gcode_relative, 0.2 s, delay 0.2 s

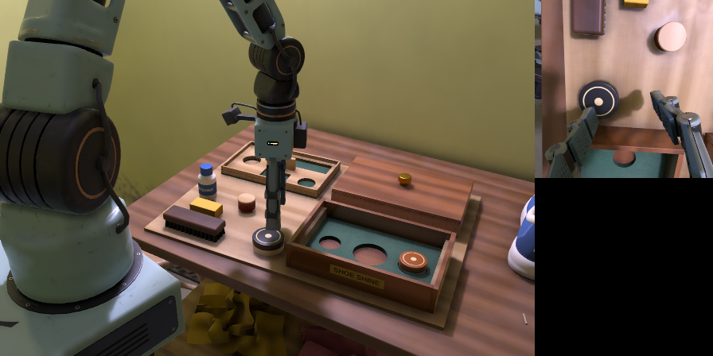R 423 50 73, 1 0 -100, 80 59 0, 72. Base. Camera -156 -484 592, 62 60 -50, 69 -72 0

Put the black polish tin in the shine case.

G91 G1 X-13.8 Y-5.8 Z0.0
